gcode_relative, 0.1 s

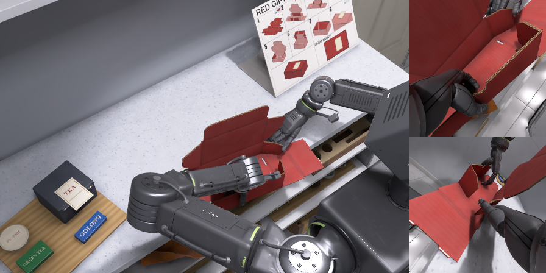R 469 -189 859, 1 2 -100, 9 100 3, 19, tips 47 87 62, 8 113 87, 0 125 89, -15 120 85, -33 103 71. L 400 53 871, -24 6 -97, -94 23 25, 39, tips 13 -20 105, 16 -71 104, 3 -71 104, -10 -74 103, -23 -75 91. Base. Camera -92 536 2021, 49 -36 -79, -59 -81 1

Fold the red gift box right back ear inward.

T1 G91 G1 X-0.7 Y12.0 Z-0.9 A0.0 B0.0 C0.0 S24.0
T1 M100 (index) 1.9 -0.3 0.1
T1 M100 (middle) -0.4 -0.4 1.3
T2 G91 G1 X0.0 Y0.0 Z0.0 A0.0 B0.0 C0.0 S39.6
